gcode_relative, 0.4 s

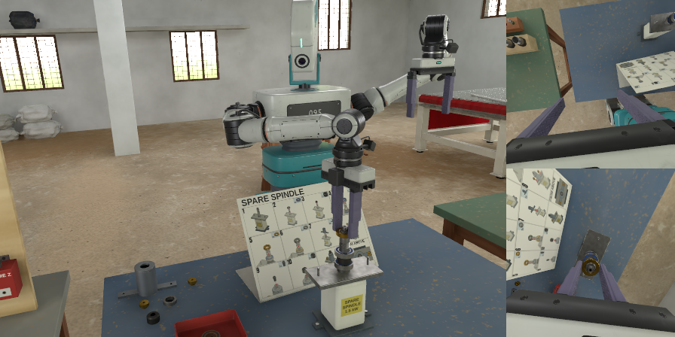R 587 -151 263, 0 0 -100, 98 21 0, 42. L 342 300 477, 0 0 -100, 0 -100 0, 128. Base. Camera 1348 -641 689, -91 31 -29, 33 94 -4

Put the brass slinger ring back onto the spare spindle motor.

T1 G91 G1 X0.0 Y-0.2 Z-34.4 A0.0 B0.0 C0.0 S32.0
